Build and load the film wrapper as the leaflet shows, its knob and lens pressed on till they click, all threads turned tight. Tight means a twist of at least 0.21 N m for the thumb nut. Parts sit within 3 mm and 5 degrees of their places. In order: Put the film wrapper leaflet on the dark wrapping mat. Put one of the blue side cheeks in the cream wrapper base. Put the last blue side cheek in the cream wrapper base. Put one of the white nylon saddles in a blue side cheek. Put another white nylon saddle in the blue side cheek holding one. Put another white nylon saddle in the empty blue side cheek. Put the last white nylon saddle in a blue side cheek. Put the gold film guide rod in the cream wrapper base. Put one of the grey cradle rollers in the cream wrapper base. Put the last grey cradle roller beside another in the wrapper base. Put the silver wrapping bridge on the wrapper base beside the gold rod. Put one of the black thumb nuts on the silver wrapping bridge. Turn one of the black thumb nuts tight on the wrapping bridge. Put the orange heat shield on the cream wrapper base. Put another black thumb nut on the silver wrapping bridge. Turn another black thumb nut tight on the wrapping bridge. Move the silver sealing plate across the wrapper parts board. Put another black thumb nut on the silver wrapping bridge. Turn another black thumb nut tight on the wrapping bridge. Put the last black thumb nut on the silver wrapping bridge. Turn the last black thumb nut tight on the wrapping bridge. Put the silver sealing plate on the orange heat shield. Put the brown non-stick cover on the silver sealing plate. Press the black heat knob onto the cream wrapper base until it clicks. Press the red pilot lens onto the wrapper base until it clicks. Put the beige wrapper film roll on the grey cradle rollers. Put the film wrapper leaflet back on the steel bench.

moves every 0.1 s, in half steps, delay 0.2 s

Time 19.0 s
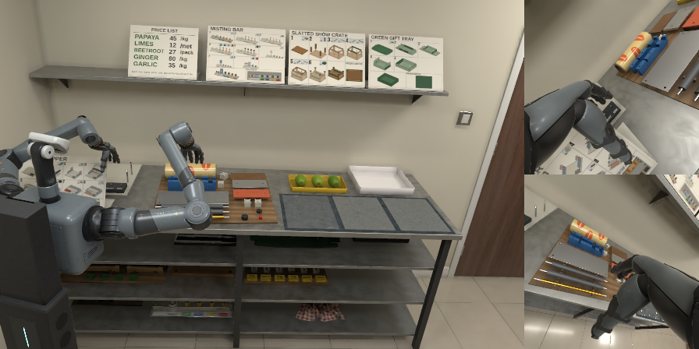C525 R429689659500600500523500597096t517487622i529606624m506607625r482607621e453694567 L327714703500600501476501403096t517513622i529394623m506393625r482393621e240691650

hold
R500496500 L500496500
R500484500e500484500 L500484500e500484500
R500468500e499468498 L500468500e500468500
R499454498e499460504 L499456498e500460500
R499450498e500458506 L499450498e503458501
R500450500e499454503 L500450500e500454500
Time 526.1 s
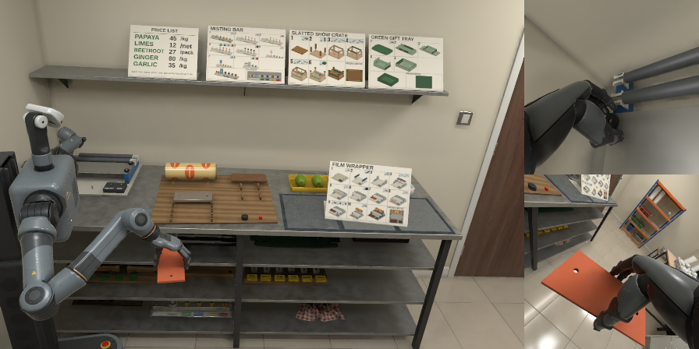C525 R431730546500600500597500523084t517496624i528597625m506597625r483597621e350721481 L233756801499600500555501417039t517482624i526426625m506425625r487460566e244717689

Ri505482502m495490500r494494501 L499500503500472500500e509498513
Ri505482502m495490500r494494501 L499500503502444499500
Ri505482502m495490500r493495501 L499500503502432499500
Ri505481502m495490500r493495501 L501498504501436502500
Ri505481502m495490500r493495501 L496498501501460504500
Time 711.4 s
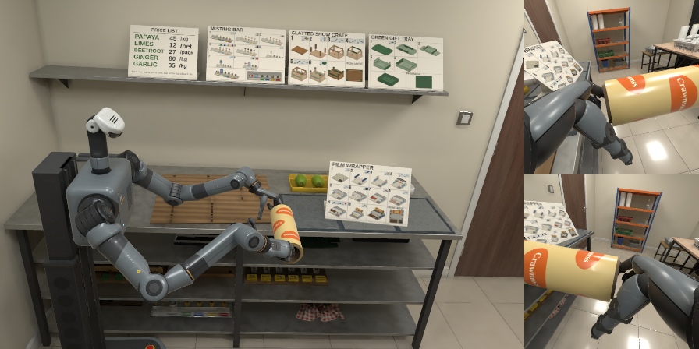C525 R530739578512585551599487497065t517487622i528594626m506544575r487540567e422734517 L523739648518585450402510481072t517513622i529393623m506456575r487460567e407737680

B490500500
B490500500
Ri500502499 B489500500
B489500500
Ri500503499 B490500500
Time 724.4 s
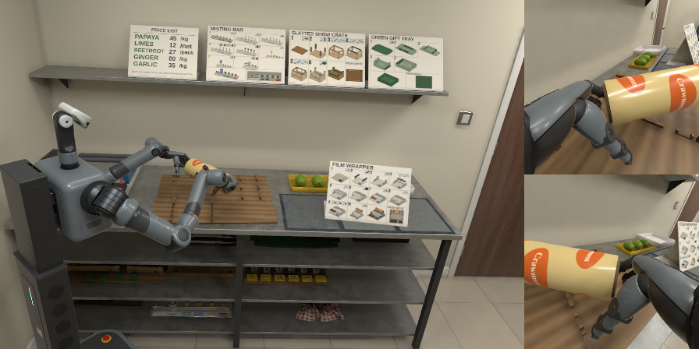C525 R463739707473585546574487567067t517487622i528597625m506544575r487540567e427734588 L410739753548585477443510419072t517513622i529393623m506456575r487460567e304737695

B500500512
B500500514
Ri500499500 B500500515
Ri500499501 B500500516
Ri500499501 B500500516
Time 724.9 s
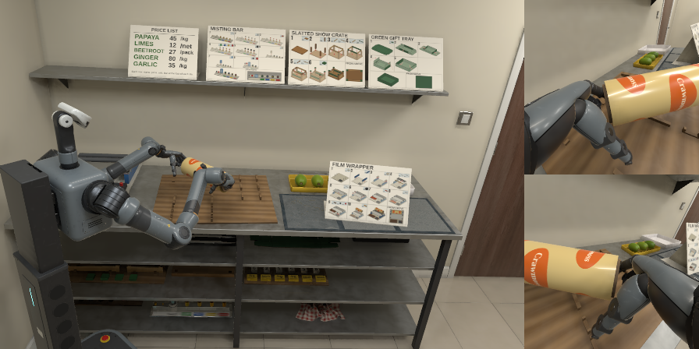C525 R458739712472585545571487569066t517487622i528596625m506544575r487540567e428734592 L403739756549585479446510417072t517513622i529393623m506456575r487460567e300737695

B500500517
B500500517
B500500516
Ri500502499 B500500515
B500500514
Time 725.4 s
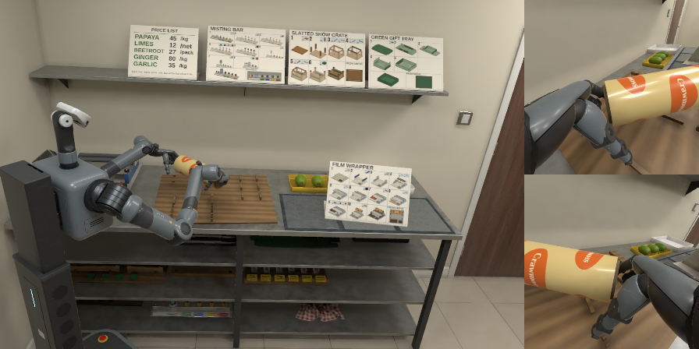C525 R450739720469585543567487574065t517487622i528594627m506544575r487540567e427734599 L393739761550585482451510413072t517513622i529393623m506456575r487460567e294737693

Ri500503499 Li501495497 B500500513
Ri500503499 B500500510
B500500508
B500500506
hold
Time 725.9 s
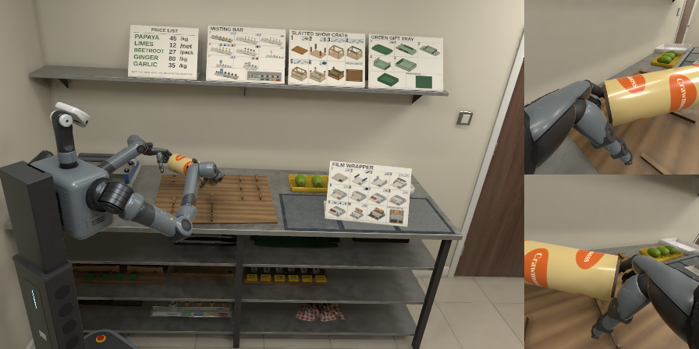C525 R444739727467585541563487577066t517487622i528596626m506544575r487540567e427734604 L384739765551585484456510411072t517513622i529393623m506456575r487460567e288737692

Ri500500501 B500500501
Ri500499501 B500500502
B500500504
Ri500499500 B500500507
Ri500501499 B500500510
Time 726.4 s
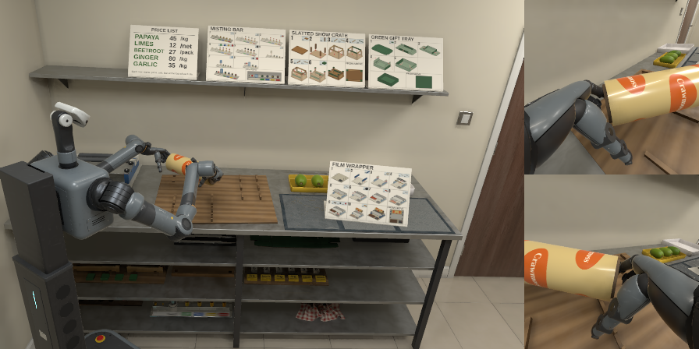C525 R442739728466585541562487578067t517487622i528597626m506544575r487540567e427734606 L382739765551585485457510410072t517513622i529393623m506456575r487460567e287737691

Ri500502499 B500500513
Ri500503499 B500500515
B500500516
B500500516
Ri500501500 B500500516
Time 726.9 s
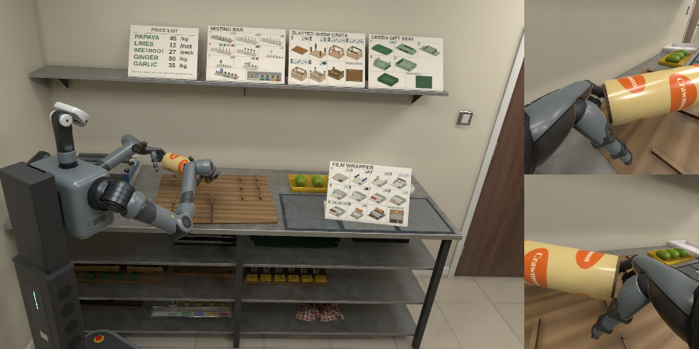C525 R436739733465585539559487580066t517487622i528596626m506544575r487540567e426734610 L375739768551585487460510409072t517513622i529393623m506456575r487460567e283737690

B500500516
Ri500499500 B500500516
B500500516
B500500515
B500500513
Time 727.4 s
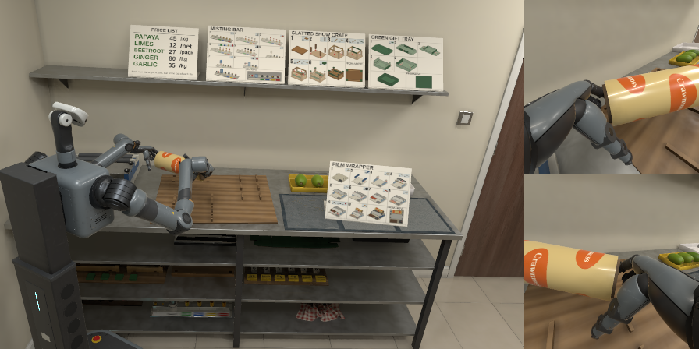C525 R427739740463585537554487583067t517487622i528597626m506544575r487540567e425734616 L364739771552585490466510407072t517513622i529393623m506456575r487460567e277737688

B500500510
B500500508
B500500505
Ri500500501 B500500503
hold
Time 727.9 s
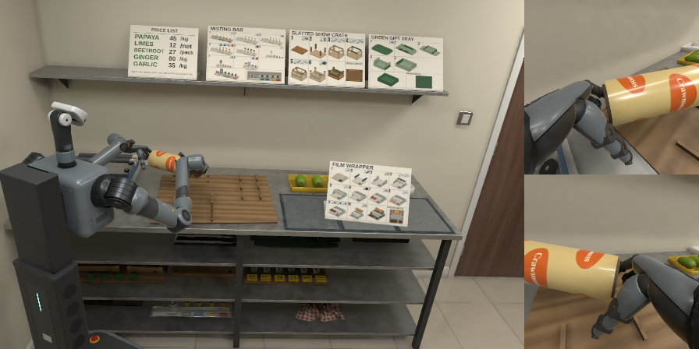C525 R420739745461585535550487586066t517487622i528596626m506544575r487540567e423734621 L356739773553585493470510405072t517513622i529393623m506456575r487460567e273737686

Ri500499500 B500500502
Ri500500499 B500500505
Ri500502499 B500500508
Ri500504499 B500500511
Ri500504499 B500500513
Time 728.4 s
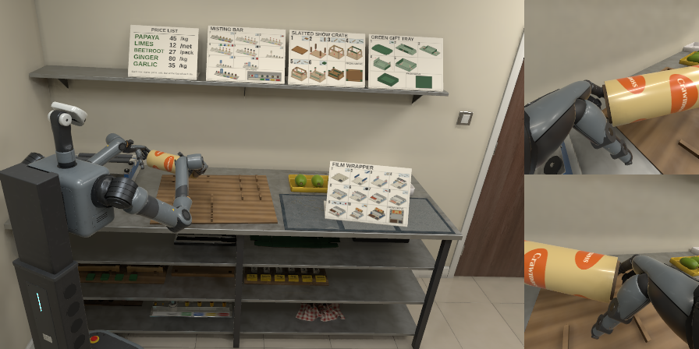C525 R419739746460585535549487586065t517487622i528594626m506544575r487540567e423734622 L354739773553585493471510405072t517513622i529393623m506456575r487460567e272737685

B500500515
B500500515
Ri500501500 B500500516
Ri500499500 B500500516
B500500517
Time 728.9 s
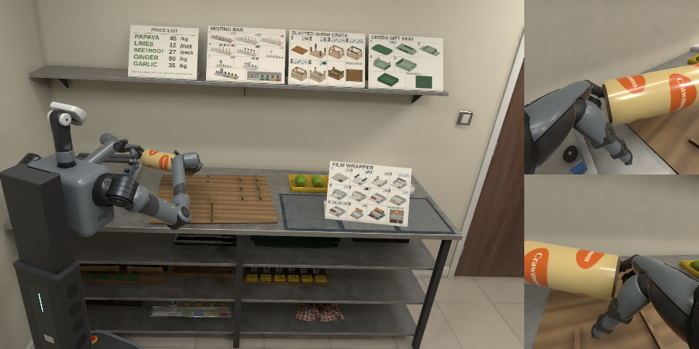C525 R411739750459585533545487589067t517487622i528598625m506544575r487540567e421734627 L345739774553585496476510403072t517513622i529393623m506456575r487460567e267737683

B500500516
Ri500499500 B500500516
B500500514
B500500512
Ri500499501 B500500510
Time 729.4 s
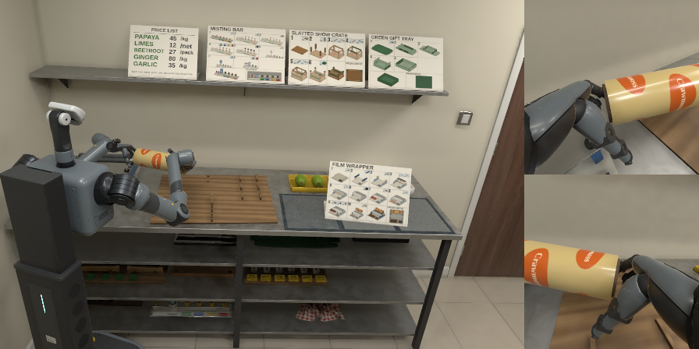C525 R401739756457585530539487591066t517487622i528596625m506544575r487540567e419734633 L334739776553585499482510402072t517513622i529393623m506456575r487460567e262737679

B500500508
B500500505
hold
B500500501
Ri500502499 B500500503
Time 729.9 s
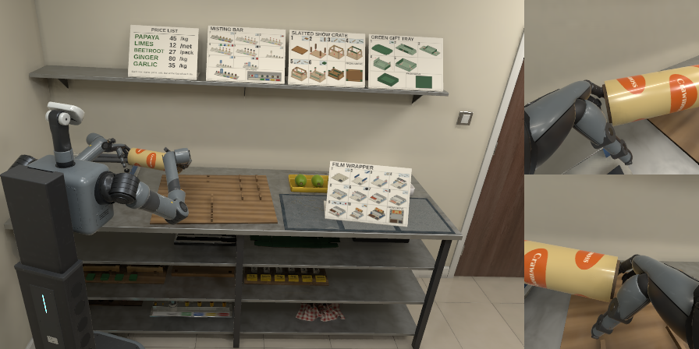C525 R395739758456585529536487593065t517487622i528594627m506544575r487540567e417734637 L327739776553585501486510402072t517513622i529393623m506456575r487460567e259737677

Ri500503499 B500500507
B500500511
Ri500503499 B500500514
B500500517
B500500519
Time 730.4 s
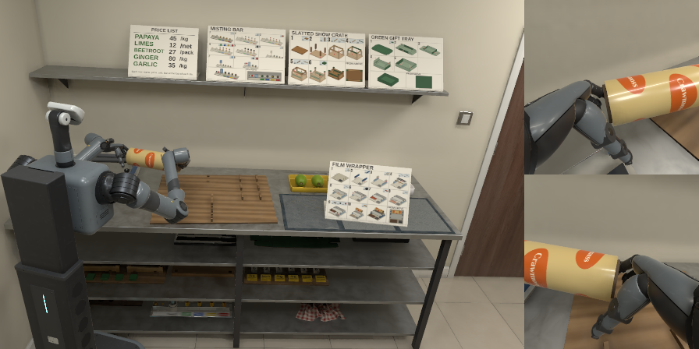C525 R392739760455585528534487593066t517487622i528596626m506544575r487540567e416734638 L324739776553585502487510401072t517513622i529393623m506456575r487460567e257737676

B500500521
R493492497 B500500523
Ri500500501 L501494496 B500500525
Ri500499500 B500500526
Ri500498500 B500500527
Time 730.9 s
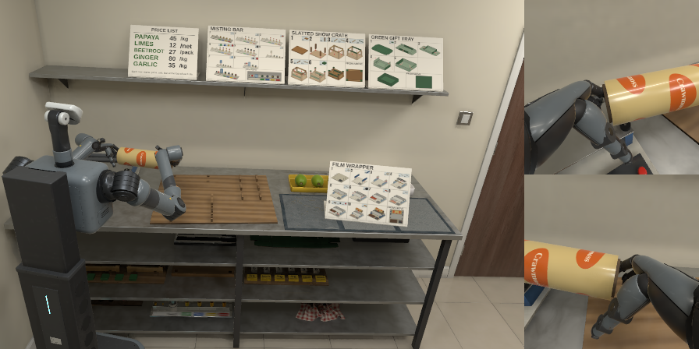C525 R380739765453585525527487595067t517487622i528597625m506544575r487540567e413734645 L310739776553585506495510401072t517513622i529393623m506456575r487460567e251737671

R494492499i500499500 B500500528
Ri500502500 L506492497 B500500528
B500500527
B500500526
R496492496502496500500 B500500525
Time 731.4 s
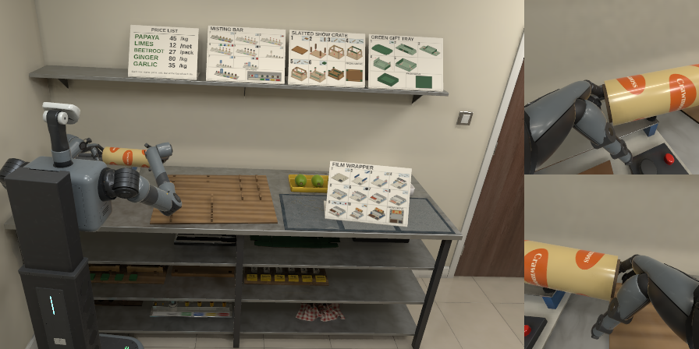C525 R361739770451585520517487598066t517487622i528596626m506544575r487540567e406734655 L291739774552585511505510401072t517513622i529393623m506456575r487460567e243737663

Ri500501499 B500500524
Li501496497 B500500523
Ri500502499 B500500521
B500500518
L508494498 B500500515
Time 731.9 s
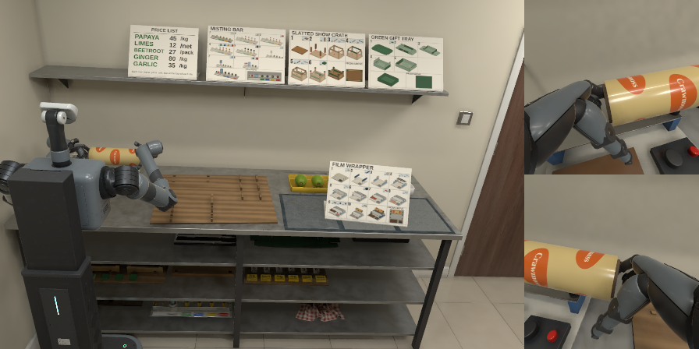C525 R344739773449585514507488599066t517487622i528596626m506544575r487540567e400734663 L274739770551585516514510402072t517513622i529393623m506456575r487460567e237737656

Ri500501500 B500500512
Ri500499500 B500500509
B500500505
L506494496 B500500502
Ri500499501
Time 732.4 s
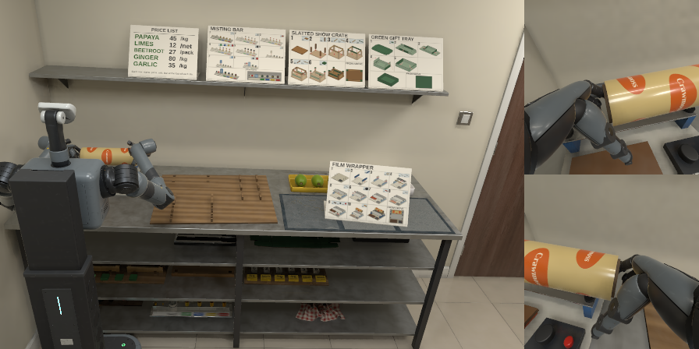C525 R334739774448585512502488599067t517487622i528598625m506544575r487540567e396734667 L264739767550585519520510402072t517513622i529393623m506456575r487460567e233737651

Ri500499501 B501500500
R496492496 B503500500
B505500500
B506500500
Ri500502499 B506500500
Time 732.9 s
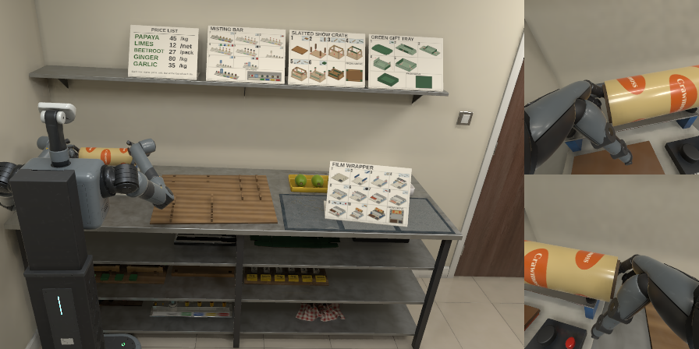C525 R333739774448585511501487599066t517487622i528595626m506544575r487540567e396734668 L263739767550585519520510403072t517513622i529393623m506456575r487460567e233737651

B507500499
Ri500503499 B509500499
B509500500
B510500500
B510500500
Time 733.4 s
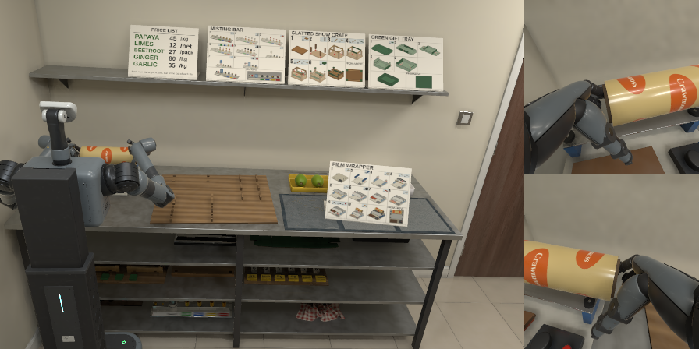C525 R333739778448585511501487599066t517487622i528596626m506544575r487540567e396734671 L263739771550585519520510403072t517513622i529393623m506456575r487460567e233737655

B510500500
B510500500
B511500500
B510500500
Ri500500501 B510500500
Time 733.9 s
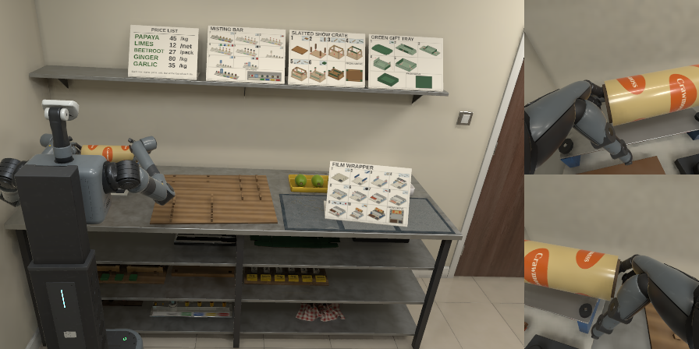C525 R333739783448585511501488599067t517487622i528597626m506544575r487540567e395734677 L263739777550585519520510403072t517513622i529393623m506456575r487460567e232737661

B509500500
Ri500499500 B508500500
Ri500500499 B507500500
Ri500502499 B507500500
Ri500504499 B505500500
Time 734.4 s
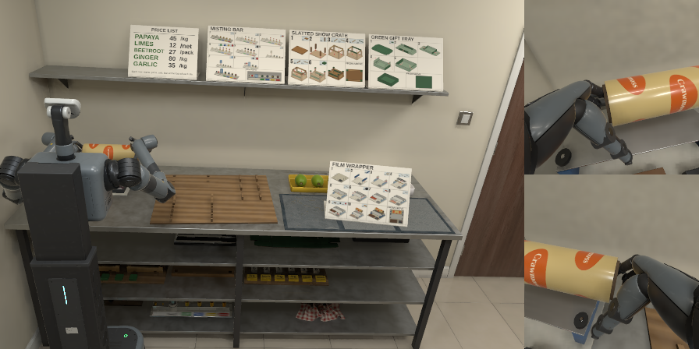C525 R332739789448585511501488599066t517487622i528596626m506544575r487540567e395734682 L262739782550585519520510403072t517513622i529393623m506456575r487460567e232737666

B504500500
hold
hold
hold
Ri500500499
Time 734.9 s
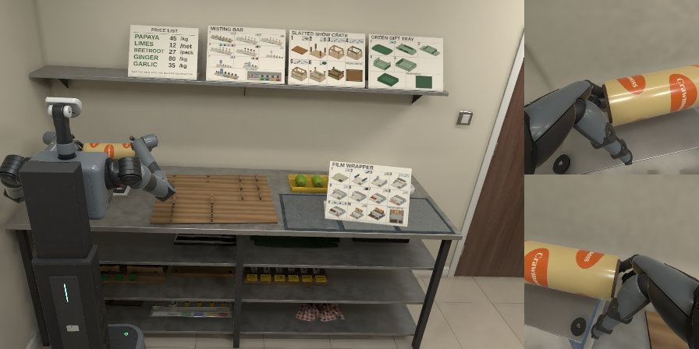C525 R332740791448585511501488599067t517487622i528598625m506544575r487540567e395734684 L262739785550585519520510403072t517513622i529393623m506456575r487460567e232737668

Ri500499500
R494492506 L504494506
R489492515504500498500 L499494518
R482492527i500499500 L494494532
R478494539 L489492543502504502500
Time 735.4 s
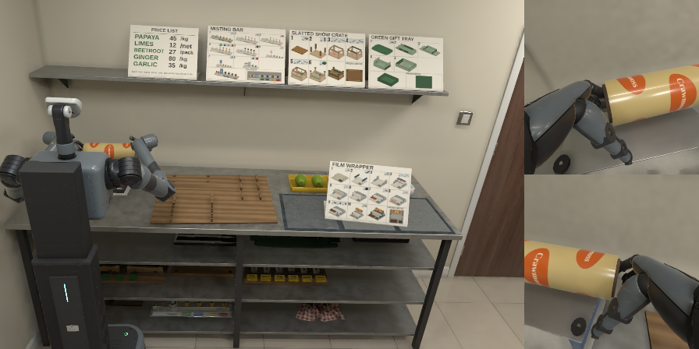C525 R332739792448585511501488599067t517487622i528597625m506544575r487540567e394734685 L262739785550585519520510403072t517513622i529393623m506456575r487460567e232736669

R475492549502500498500 L484492555
R470492556 L482492565504504502500
R470492560504500500500i500499501 L482492569504504500500
R470492560504500500500 L480492569504504502500
R473498550 L484496559504504502500
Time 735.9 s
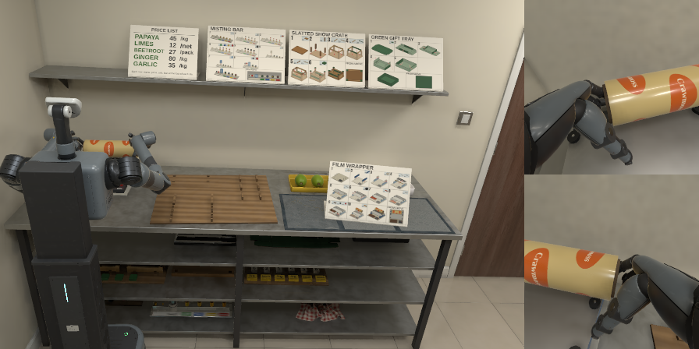C525 R328739804449585512503488599066t517487622i528595626m506544575r487540567e386728693 L257739798550585518518510402072t517513622i529393623m506456575r487460567e234727678

R478504537504500498500 L489504543
R485510521i500501499 L496510526504502502500
R490508507504500498500i500502499 L503508510
R494504500i500503499 L506504500
hold
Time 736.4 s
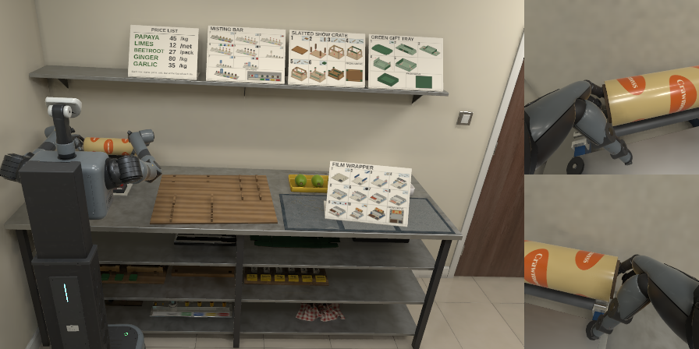C525 R323742817449585513504488599065t517487622i528594627m506544575r487540567e375718700 L253742812551584517517510402072t517513622i529393623m506456575r487460567e241712690

hold
hold
hold
hold
hold
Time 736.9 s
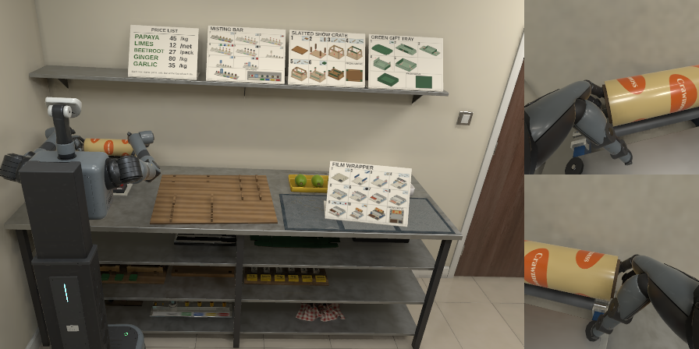C525 R323743817449585514505487599066t517487622i528596626m506544575r487540567e374718700 L252743812550585517517510402072t517513622i529393623m506456575r487460567e242711691

hold
hold
hold
hold
hold
